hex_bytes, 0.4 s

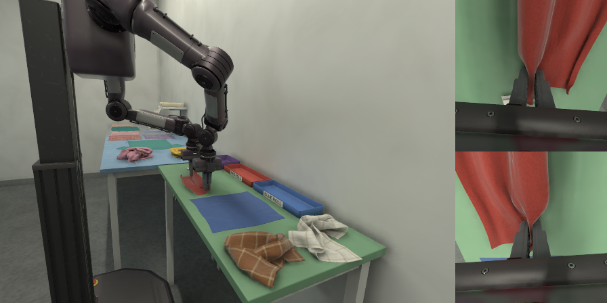R -75 345 911, -1 100 0, 90 1 43, 4. L -156 345 1086, 0 100 0, -90 0 -43, 9. Base. Camera 365, 1 21 98, 100 -3 0

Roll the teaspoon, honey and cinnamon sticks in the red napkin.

8038387457DD7F17FEF9B7F07C77468117F9801EBC800800800
